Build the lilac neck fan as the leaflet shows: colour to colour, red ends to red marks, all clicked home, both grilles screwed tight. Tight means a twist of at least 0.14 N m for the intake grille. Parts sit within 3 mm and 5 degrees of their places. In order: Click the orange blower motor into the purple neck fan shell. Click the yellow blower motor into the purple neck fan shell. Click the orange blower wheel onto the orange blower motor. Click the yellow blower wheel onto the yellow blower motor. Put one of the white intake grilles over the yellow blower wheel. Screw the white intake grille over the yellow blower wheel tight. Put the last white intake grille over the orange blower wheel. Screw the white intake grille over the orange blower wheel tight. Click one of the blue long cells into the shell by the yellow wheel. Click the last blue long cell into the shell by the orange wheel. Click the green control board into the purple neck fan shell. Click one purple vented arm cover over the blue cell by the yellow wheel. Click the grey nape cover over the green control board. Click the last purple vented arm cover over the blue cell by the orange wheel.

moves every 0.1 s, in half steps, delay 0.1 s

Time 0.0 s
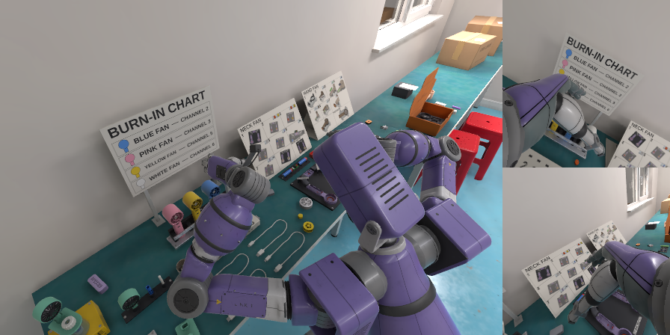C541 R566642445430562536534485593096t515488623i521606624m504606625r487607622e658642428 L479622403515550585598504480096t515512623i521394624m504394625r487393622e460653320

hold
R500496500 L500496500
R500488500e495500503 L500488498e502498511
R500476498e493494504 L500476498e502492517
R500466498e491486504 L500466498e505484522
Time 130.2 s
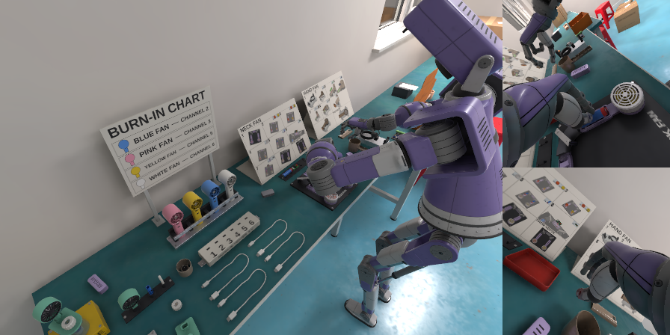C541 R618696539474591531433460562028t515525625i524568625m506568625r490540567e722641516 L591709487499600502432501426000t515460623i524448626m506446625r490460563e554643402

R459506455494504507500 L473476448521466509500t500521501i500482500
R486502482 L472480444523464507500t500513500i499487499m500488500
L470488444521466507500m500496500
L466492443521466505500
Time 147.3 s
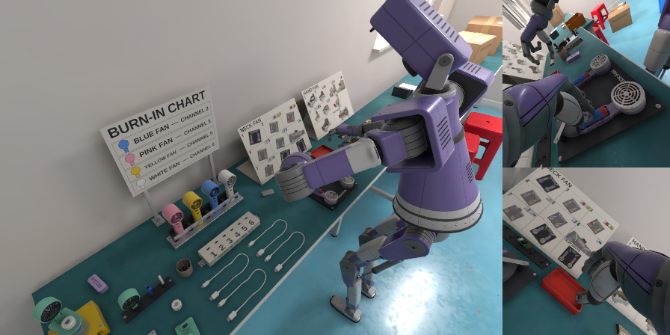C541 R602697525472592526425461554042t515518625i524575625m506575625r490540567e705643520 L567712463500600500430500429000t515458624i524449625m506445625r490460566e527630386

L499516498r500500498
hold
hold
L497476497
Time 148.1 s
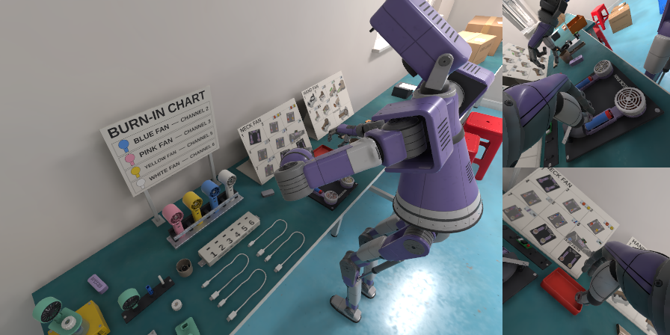C541 R601697525472592526425461554042t515518625i524575625m506575625r490540567e705643520 L567705463500600500430500429000t515458623i523449625m506447624r490460563e527627384

Lt502492497i499505498m499504498
Lt502492497
Lt501498500i500496501m499506496
Lt501515503i501478504m499511484
Lt499535504i497460503m500512467r500501502
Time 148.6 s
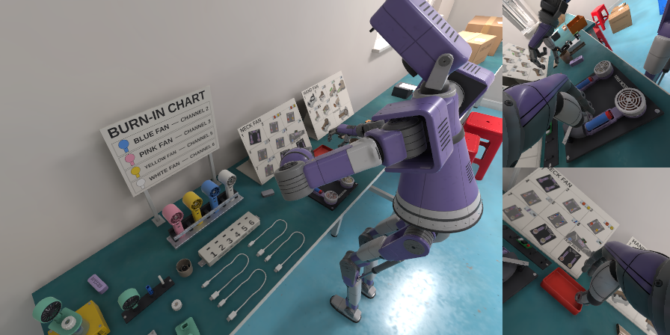C541 R601697525472592526425461554042t515518625i524575625m506575625r490540567e705643520 L567705463500600500430500429000t515457623i523450625m506448624r490459562e527627384

Lt498544501i494454498m500506458r500501503
Lt500539498i493467496m501498467r500501504
Lt501526496i494482495
Lr500500501
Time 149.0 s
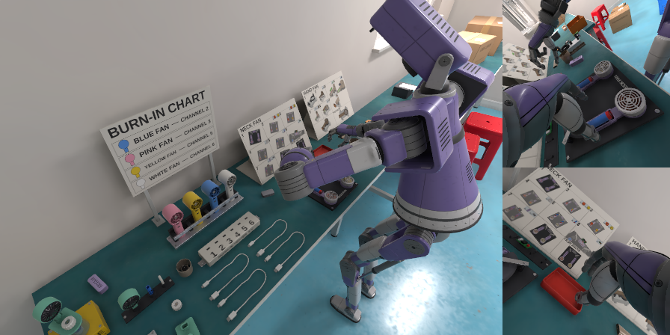C541 R601697525472592526425462554042t515518625i524575625m506575625r490540567e705643520 L567705463500600500430500429044t514493627i520408628m505460585r490460564e527627384

hold
hold
hold
R527500527500506498500 L497500505506492501500t500494501i499507501
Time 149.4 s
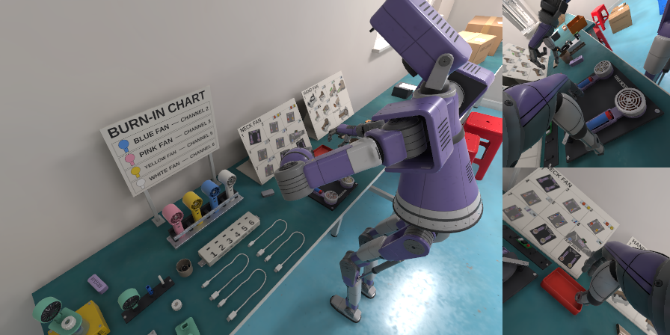C541 R601697525472592526425462554042t515518625i524575625m506575625r490540567e705643520 L567705463500600500430500429071t515512623i516395624m506457575r490460566e527627384

R553498556503512497500 L495502513513482505500t500488501i499513501
R568498571505516495500 L491502521519474507500t500485500i500516497
R563498564505514495500 L490502524521472507500t500487496i500514492
R539498542503510497500 L490504526521470507500t500488489i501513484
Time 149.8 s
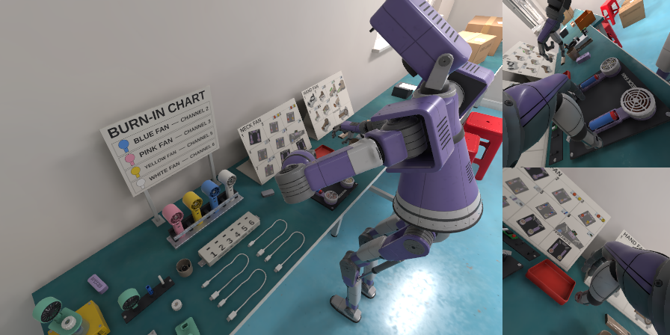C541 R610696534475592530428462558042t515518625i524575625m506575625r490540567e710636520 L566705466497600507438504422053t515501624i515408625m506457575r490460566e528629381

R515500516 L490504526521470505500t501488484i501511486
L489504528522468503500t501491486i502510491
L487502528522468501500t501490492i501510497
L487504530522466501500t501489497i501510500
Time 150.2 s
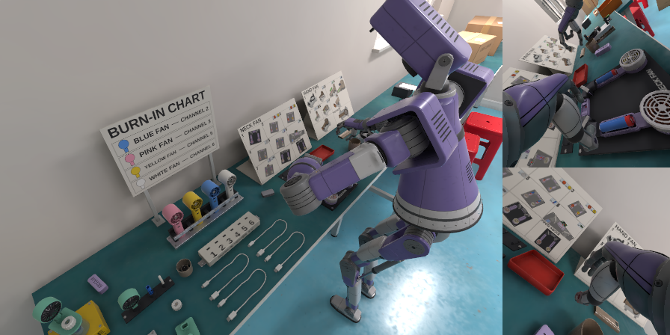C541 R615696539478592532430462561042t515518625i524575625m506575625r490540567e713632521 L563706472491598520455514412030t516485609i516424608m506457575r490460566e532636376

L487504530520466501500t501489499i500505500
L484504531517466498500t501491500i501505500
L484504533515466495500t500500499i501504498m500499499r500500499
L486504534516466493500t499506500i500502500m500499500r500499500e547556501
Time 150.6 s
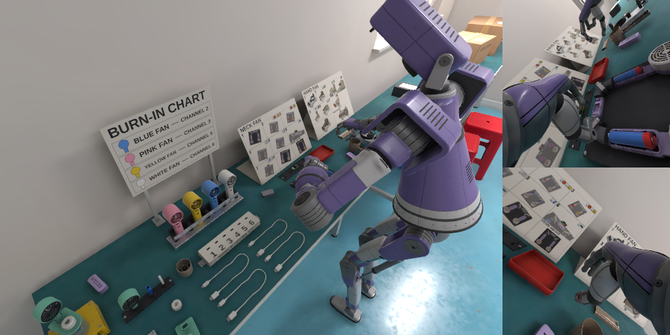C541 R615696539478592532430462561042t515518625i524575625m506575625r490540567e713632521 L561706478486594531477527406014t517473607i517433608m506457575r490460566e540648372

L486506534516464492500t500502500i500501500r500500501
L485504536516464492500t500498500r500500501
L486504534514466491500
L484506533512466491500t500497499i500502499
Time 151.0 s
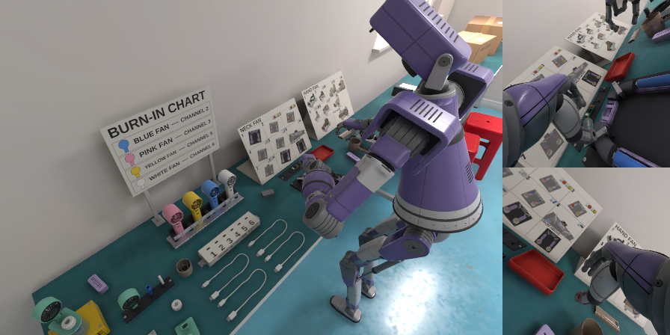C541 R615696539478592532430462561042t515518625i524575625m506575625r490540567e713632521 L557707486483591537502538407015t517475607i518435608m506456574r490460567e551659373

L484506535513466489500t500492497i501509496m500500498r500500498
L485506536511464488500t500498500i500501500m501500500r500500499
L485506536508464485500t500497499i500503499m500500499
L485506536504466484500t500502502i499495502m500500501r500500501
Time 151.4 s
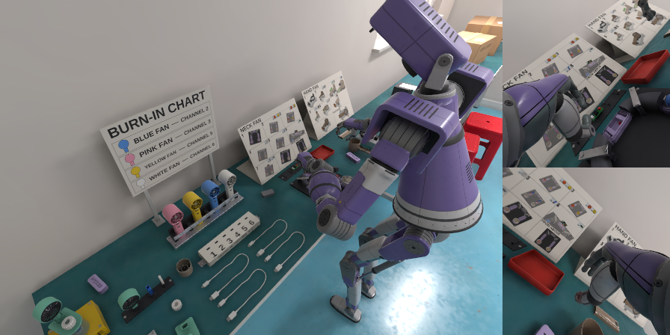C541 R615696539478592532430462561042t515518625i524575625m506575625r490540567e713632521 L554708493482590541527544414005t517468605i518440606m506456573r490460565e563669378

L485504538502466484500
R500500500 L485506536500466484500e540524557
L486508534500466484500e538518558
L488514526497470485500
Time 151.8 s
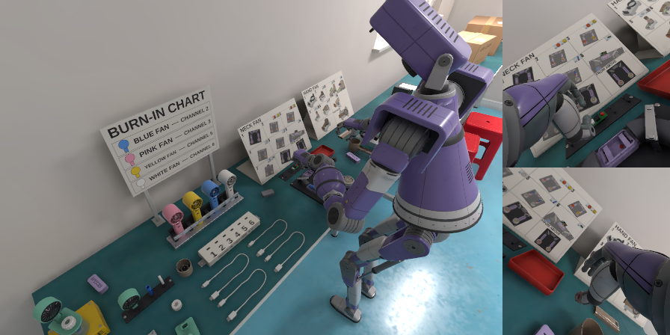C541 R615696539478592532430462561042t515518625i524575625m506575625r490540567e713632521 L551709500483591538552541425009t517470606i518435607m506456574r490460566e573676388

L494516515496476489500
L499512506497486493500
hold
hold
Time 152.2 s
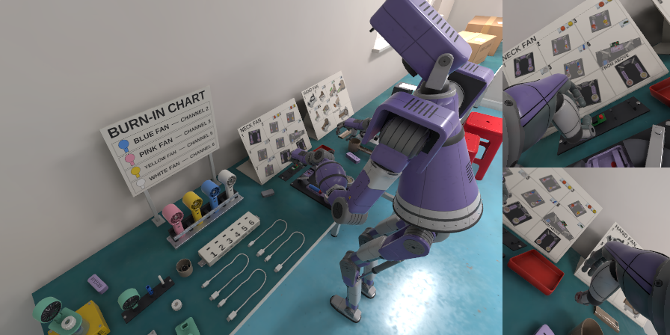C541 R615696539478592532430462561042t515518625i524575625m506575625r490540567e713632521 L550712504485593533567534434010t517470607i518435608m506456574r490460566e579678396

hold
L497510505489500495500
L495518511476500490500
L494522515471500485500
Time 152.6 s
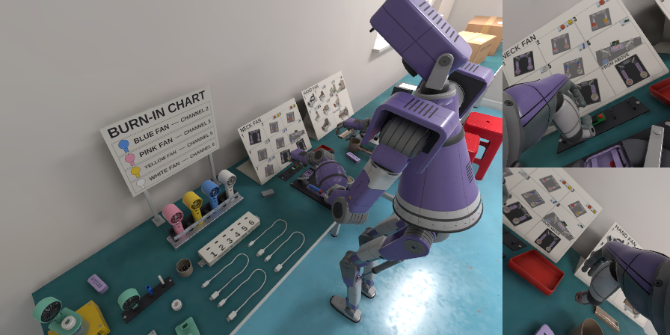C541 R615696539478592532430462561042t515518625i524575625m506575625r490540567e713632521 L550713504486594531568532434010t517470607i518435608m506456574r490460566e579678397

L497524514471500485500e465484551
L495524513469500484500e457478554
L493524511470500487500e465478553
L496524507479500491500
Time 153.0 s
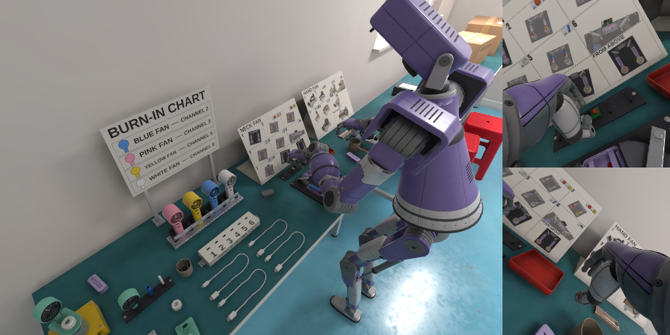C541 R615696539478592532430462561042t515518625i524575625m506575625r490540567e713632521 L549717506494599513570513430010t517470607i518435608m506456574r490460566e572675408

L499526504489500495500
L500518500
hold
hold
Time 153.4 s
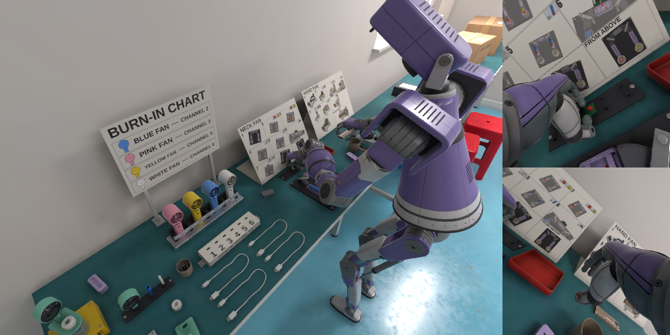C541 R615696539478592532430462561042t515518625i524575625m506575625r490540567e713632521 L549723506500600500570500429010t517470607i518435608m506456574r490460566e571673413

Lt500497500i500503500
Lt500495500i500505500
hold
Lt500500499i500501499
L500502500t501498498i501503498m500500499r500500499
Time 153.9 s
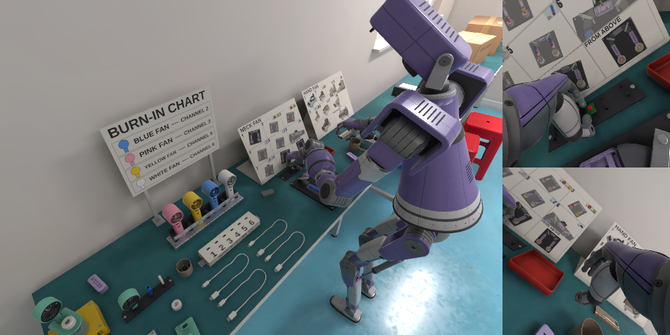C541 R615696539478592532430462561042t515518625i524575625m506575625r490540567e713632521 L549722506500600500570500429007t517468607i518437609m506456574r490460566e571673413

Lt501497498i501504498m500500497r500500497
L500498500
L500482500m500500497r500500497
L503464497t500496498m500500497r500500497
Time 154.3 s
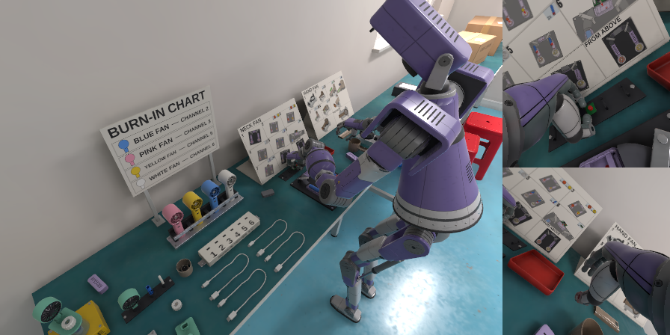C541 R615696539478592532430462561042t515518625i524575625m506575625r490540567e713632521 L549723506500600500570500429007t518469606i518437608m506456572r490460564e571673413

L516450483m500500497
L534450467r500499498
L551464450
L559486442e517514446
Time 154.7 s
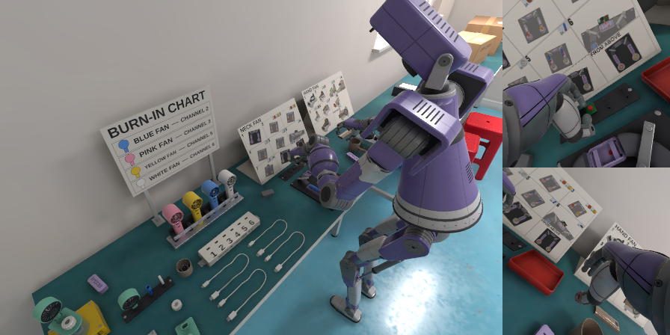C541 R615696539478592532430462561042t515518625i524575625m506575625r490540567e713632521 L553713502500600501570501429007t518468606i518437608m506456568r490459561e571674410

L556510445
L540520460
L524518477
L508506494
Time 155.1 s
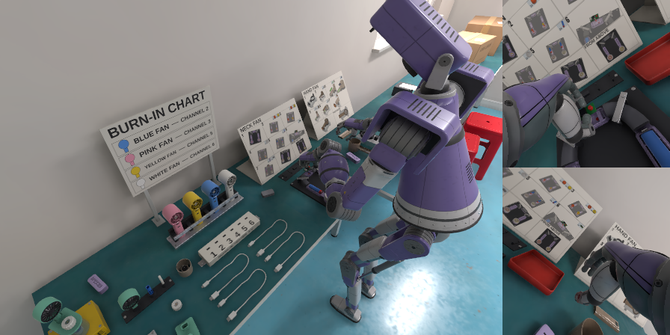C541 R615696539478592532430462561042t515518625i524575625m506575625r490540567e713632521 L563714492500600500570501429007t518468606i518437608m506456568r490459560e575676400

hold
hold
L500518500499502498500
L500532498
L500530498500502500500
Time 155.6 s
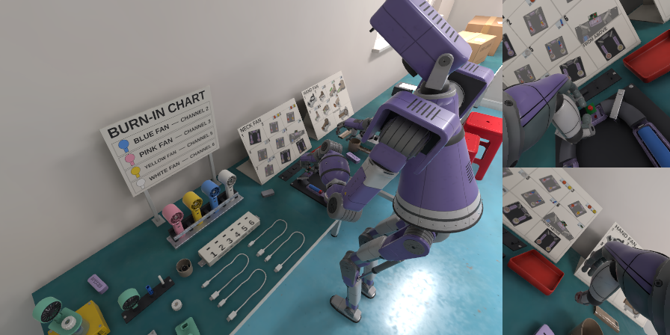C541 R615696539478592532430462561042t515518625i524575625m506575625r490540567e713632521 L563716492500600500570500429007t518468606i518437608m506456568r490459560e575676399

L500516498
L500508500
hold
hold
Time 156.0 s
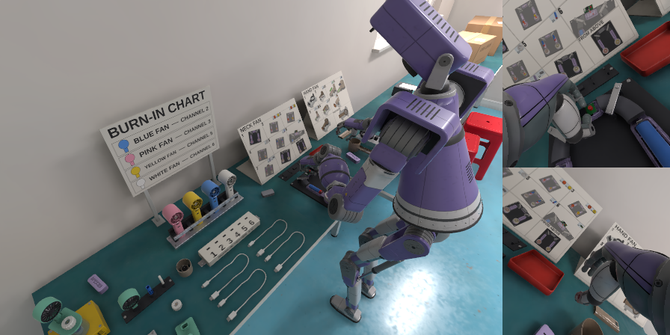C541 R615696539478592532430462561042t515518625i524575625m506575625r490540567e713632521 L563720492500600500569500428007t518469606i518437608m506456568r490459560e576677398

hold
L500500500
L500496498
L502496499
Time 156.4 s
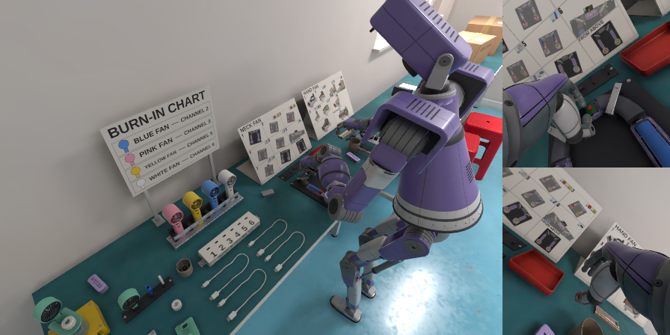C541 R615696539478592532430462561042t515518625i524575625m506575625r490540567e713632521 L563720492500600500569500428007t518469606i518437608m506456568r490459560e576677398

L502498499500498500500
L502502500t500497499i501505498m500500499r500500499
L500504500
L500504500
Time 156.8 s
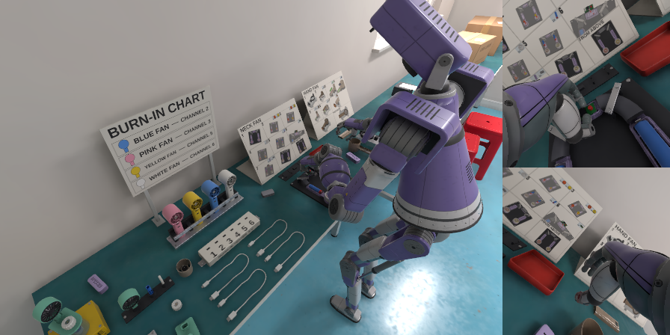C541 R615696539478592532430462561042t515518625i524575625m506575625r490540567e713632521 L564720491500600500570500429007t518469606i518437608m506456568r490459560e576677398

L500504500
hold
Lt500495499i500505498m500499499
Lt500494498i500506497m500499498r500499498
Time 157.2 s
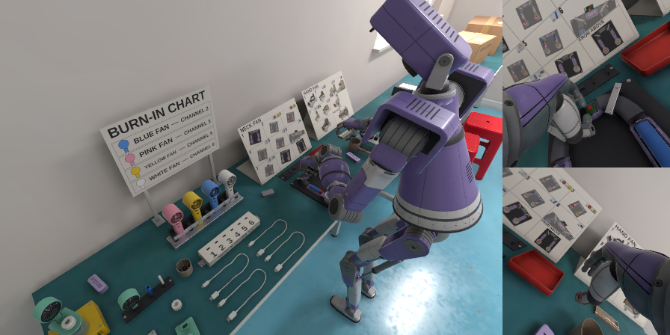C541 R615696539478592532430462561042t515518625i524575625m506575625r490540567e713632521 L563720492500600500570500429007t518469606i518438608m506456567r490459559e576677398

hold
Lm500500497r500499498
L500500498
L500498498498502500500
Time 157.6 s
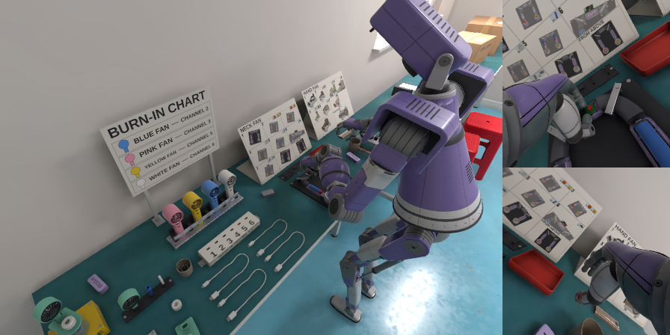C541 R615696539478592532430462561042t515518625i524575625m506575625r490540567e713632521 L563720492500600500570500429007t518469607i518438607m506455565r490458558e576677398

L500496498498510500500i501507497r500499499
L500498500500518500500
L500500500
L500504500500506500500
